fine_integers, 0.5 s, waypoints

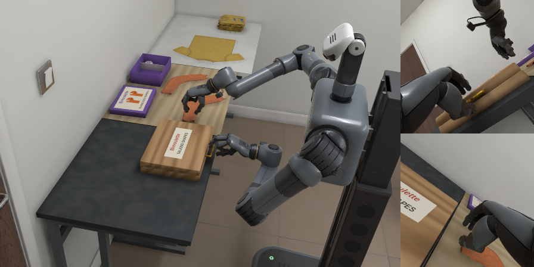R 610 -279 89, 16 3 -99, 99 5 16, 24, tips 17 27 123, 25 67 125, 6 67 125, -13 40 67. L 449 -92 54, 81 8 -57, -57 -6 -82, 33, tips 17 -24 124, 26 -73 125, 6 -74 125, -13 -41 66. Base. Camera 181 1256 1102, 20 -79 -58, -96 -28 5
61018,-27901,8919,20932,22107,2005,2407,1694,2657,12325,2534,6712,12487,560,6716,12461,-1310,4014,6659,44923,-9173,5405,-17104,15507,-8083,3300,1697,-2385,12365,2589,-7300,12498,560,-7369,12534,-1315,-4059,6622,0,0,0

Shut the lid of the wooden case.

61002,-27902,8894,20933,22108,2004,2418,1698,2648,12323,2543,6717,12485,560,6642,12476,-1346,4011,6671,43464,-9309,12051,-18663,16857,-6697,5037,1697,-1340,12363,2672,-8012,12498,560,-8085,12437,-1321,-4058,6633,-5,0,-1
